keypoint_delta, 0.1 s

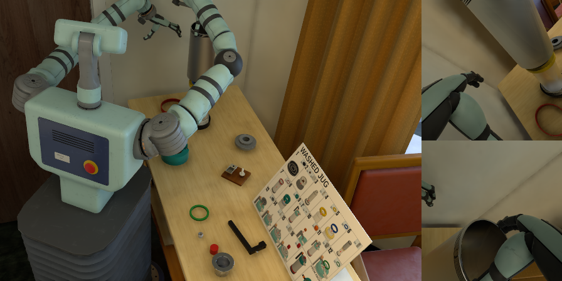R 37 839 1557, 0 100 -1, 52 0 85, 81, tips 13 -16 101, 18 94 100, 4 93 104. L -125 949 1656, 0 100 1, -95 0 -32, 81, tips 12 31 89, 18 -110 89, 3 -111 91. Base. Camera 1290, 5 67 74, 100 -7 0

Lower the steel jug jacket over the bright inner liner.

R496504493503502505503497505t497522504i497475505m503481502 L500500500t499500500i500500500m500499500 B500500500
